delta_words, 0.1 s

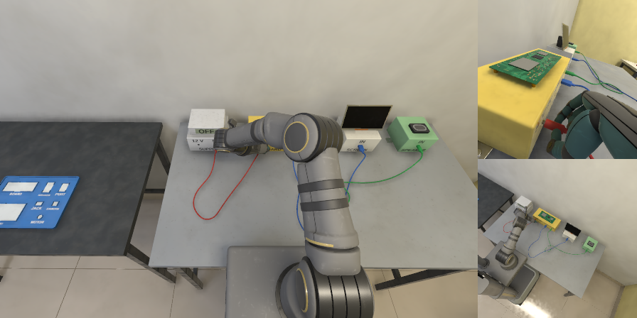R 74 676 534, 6 87 48, 99 0 -12, 0, tips 11 30 89, 15 47 91, 5 38 52. Base. Head 0 54. Camera 707, 0 81 59, 100 0 0

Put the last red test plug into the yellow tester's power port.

R up 1 away 7 tipaway 0 close 1t508522486i505479483m500500500 B500500500
